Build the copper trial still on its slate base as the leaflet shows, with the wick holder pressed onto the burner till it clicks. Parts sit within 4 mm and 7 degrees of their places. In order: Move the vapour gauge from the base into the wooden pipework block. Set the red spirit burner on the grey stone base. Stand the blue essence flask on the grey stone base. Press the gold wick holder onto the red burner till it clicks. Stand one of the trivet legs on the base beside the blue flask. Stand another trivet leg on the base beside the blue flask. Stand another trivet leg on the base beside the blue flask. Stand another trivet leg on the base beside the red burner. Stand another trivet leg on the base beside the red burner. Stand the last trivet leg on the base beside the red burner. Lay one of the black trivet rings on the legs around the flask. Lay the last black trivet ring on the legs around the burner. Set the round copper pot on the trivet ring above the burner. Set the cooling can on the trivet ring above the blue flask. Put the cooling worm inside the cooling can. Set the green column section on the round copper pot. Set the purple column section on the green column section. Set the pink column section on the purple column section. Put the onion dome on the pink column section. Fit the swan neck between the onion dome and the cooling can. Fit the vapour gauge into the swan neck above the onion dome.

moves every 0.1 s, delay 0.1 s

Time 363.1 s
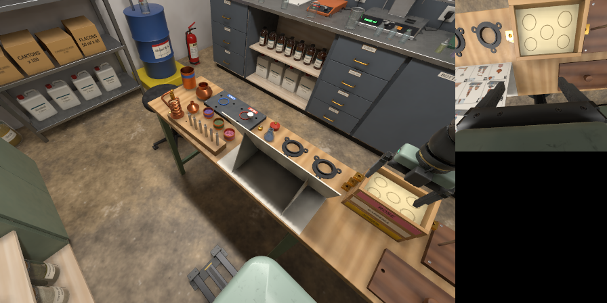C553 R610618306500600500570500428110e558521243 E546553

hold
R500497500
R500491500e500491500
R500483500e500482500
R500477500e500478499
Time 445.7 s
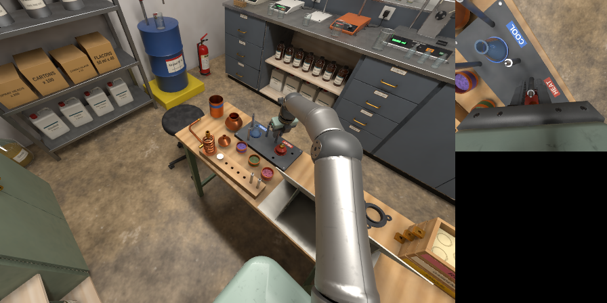C553 R561674406496599516597500525021e559584312 E546553

hold
R500487500
R500475500
R500467500
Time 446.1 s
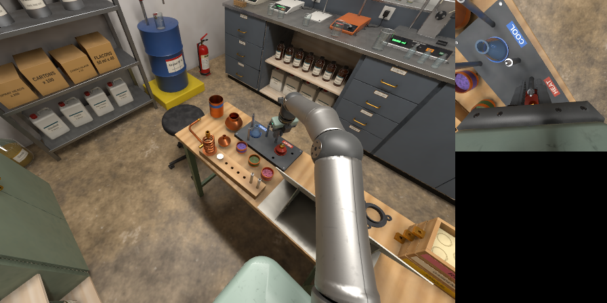C553 R561672406496599516597500525021e559583311 E546553

R498468497
R492473487499501500500
R485480475498502500500
R479485465497502500500
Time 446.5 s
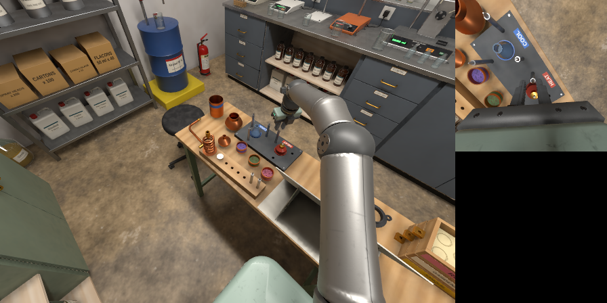C553 R559659403496599516597500525021e558573308 E546553

R475489458496502499505
R473492455496503499500
R472495454496503500500
R472497453495503500500
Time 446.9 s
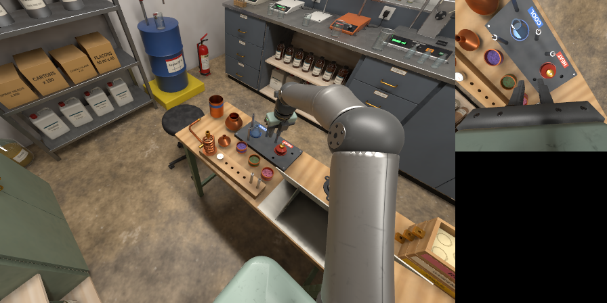C553 R549654386498599511598500521026e554556298 E546553

R472498454495504499500
R472499455496504499500
R473501454496503499500
R474504455496503500500
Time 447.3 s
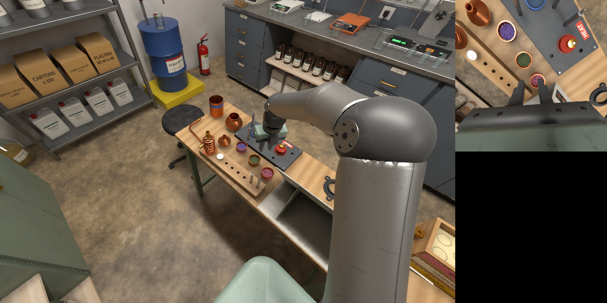C553 R536653366499600506599500516026e547544288 E546553

R475507458496502500500
R481510468497501500500
R487512480498501500500
R494508491
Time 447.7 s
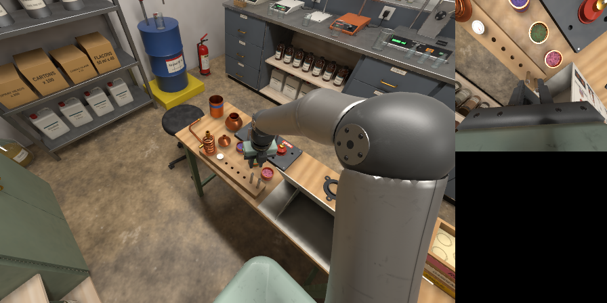C553 R525656347500600501599500512026e541538281 E546553

hold
R500500499
hold
R500502500
R500510501
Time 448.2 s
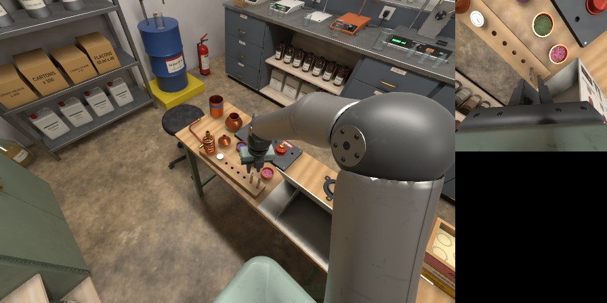C553 R524658345500600500599501512026e541538281 E546553

R501518501500500499500
R500523500
R500525500
R500521500
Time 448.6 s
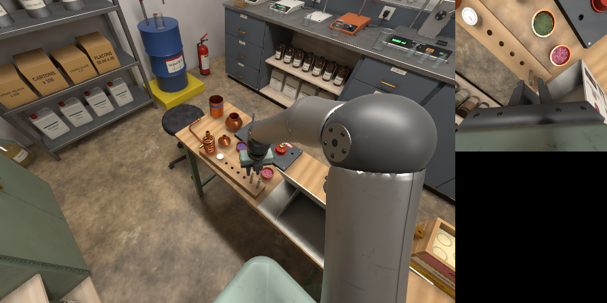C553 R524665345500600500599500512026e540541285 E546553

R500516500
R500512500
R501509500
R500505500
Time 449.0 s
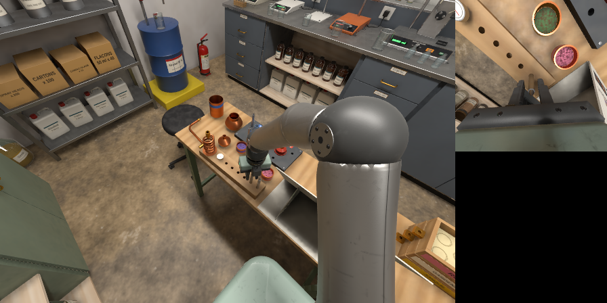C553 R524672345500600500599500512026e539545289 E546553

hold
hold
R500499500500500500474
hold
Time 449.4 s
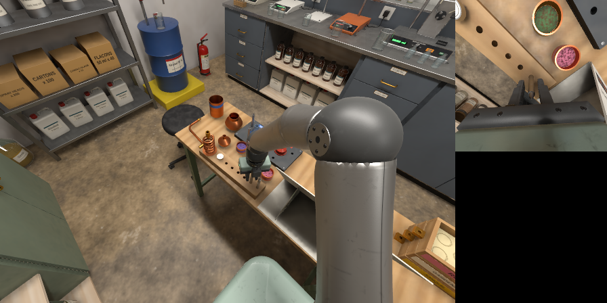C553 R524674345500600500599500512026e539545289 E546553

hold
hold
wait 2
R500488500
R501476500
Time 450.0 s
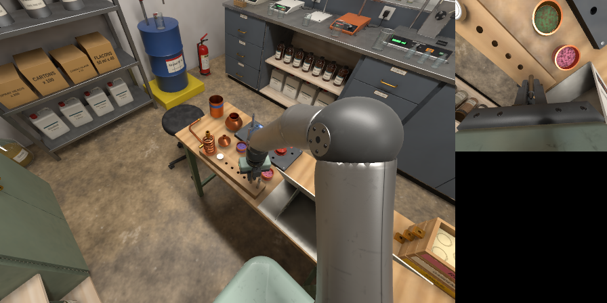C553 R524674345500600500599500512011e539545289 E546553

R502468501
R505465504
R516465513500501500500
R527469521
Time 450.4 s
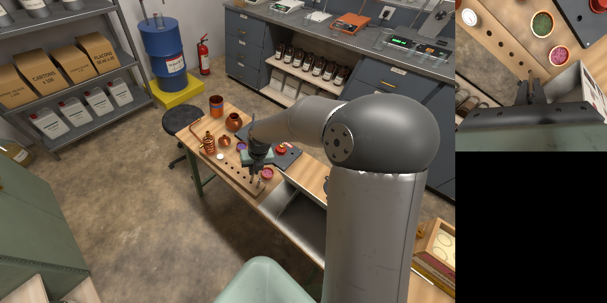C553 R526661346500600500599500512011e541539283 E546553

R536480528500501500500
R540491530500501500500
R542500532500501500500
R542504532
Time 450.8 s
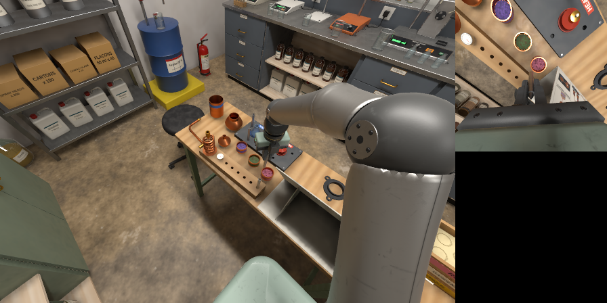C553 R540651357500600500599500510011e548540284 E546553

R541508532500501500500
R540511531
R540515531501501499500
R539517530501501499500
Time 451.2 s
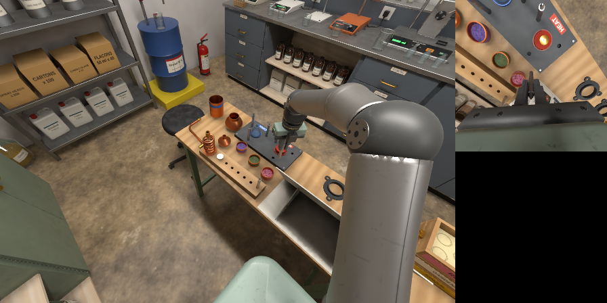C553 R558655371500600499600500509011e556551293 E546553

R538520529
R534522527500501500500
R524522519
R514519510
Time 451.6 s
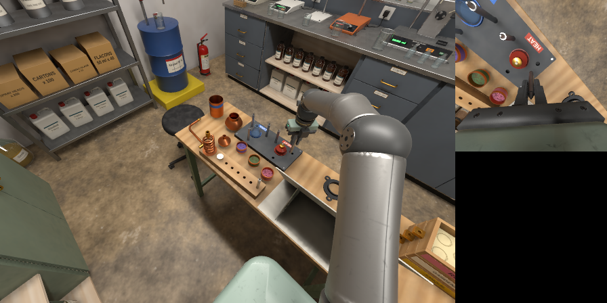C553 R575663384500600499600500508011e564566303 E546553

R506511504
hold
hold
hold
